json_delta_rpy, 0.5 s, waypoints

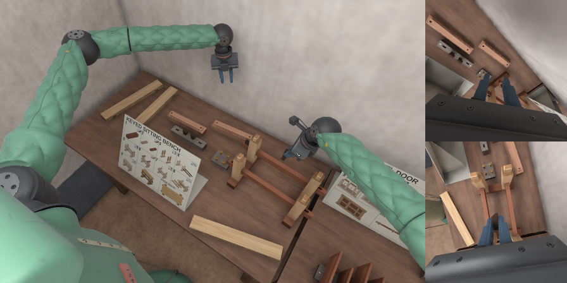R 792 -55 342, -5 34 -94, 99 17 0, 12. L 891 358 362, 2 -16 -99, 67 -73 13, 29. Base. Camera 234 -222 1193, 38 40 -83, 71 -70 -1

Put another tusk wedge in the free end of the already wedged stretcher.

{"right": {"position": {"x": 52.8, "y": -190.1, "z": -2.6}, "rotation": {"roll": -0.4, "pitch": 0.0, "yaw": -1.5}, "grip": 0.00}, "left": {"position": {"x": -0.1, "y": -0.4, "z": 0.3}}}
